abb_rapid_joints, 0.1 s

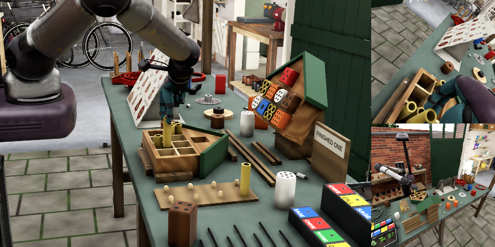R joints 58 61 71 115 -30 42 -68, 414 79 158, -3 0 -100, -1 100 0, 16, tips 15 29 125, 25 60 126, 7 60 125, -10 43 56, -22 42 51. Torso joints 784. Base. Camera 158 -1192 561, 23 92 -31, 97 -23 2
MoveAbsJ [58.0,61.3,71.1,114.9,-29.6,42.3,-68.2], vmax, fine, tool0;
g_MoveTo 16.1;
Set_thumb [14.9,28.8,124.6];
Set_index [24.5,59.6,125.8];
Set_middle [6.7,60.2,124.9];
Set_ring [-10.0,42.5,55.9];
Set_little [-21.9,41.7,51.0];
Set_torso [783.8];
Set_base [0.0,0.0,0.0];

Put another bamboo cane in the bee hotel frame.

MoveAbsJ [56.3,63.7,67.8,114.1,-31.5,40.4,-69.2], vmax, fine, tool0;
g_MoveTo 0.8;
Set_thumb [17.9,41.8,120.6];
Set_index [22.8,51.6,123.0];
Set_middle [6.3,55.9,123.2];
Set_ring [-10.0,43.5,55.9];
Set_little [-21.5,41.5,51.3];
